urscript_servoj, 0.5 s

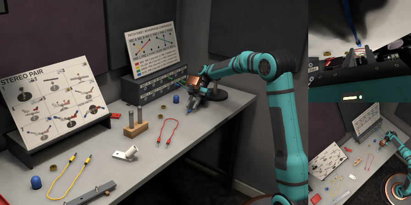R joints 74 19 99 42 96 -132, 379 -585 32, 52 60 -61, -75 66 1, 32. Base. Camera 738 858 790, -9 -89 -45, -99 11 0
servoj([1.2961, 0.3330, 1.7216, 0.7299, 1.6719, -2.2977])
rq_move(182)
set_base([0.000, 0.000, 0.0000])

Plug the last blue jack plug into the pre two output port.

servoj([1.2886, 0.3384, 1.7464, 0.7310, 1.6432, -2.3121])
set_base([0.000, 0.000, -0.0001])
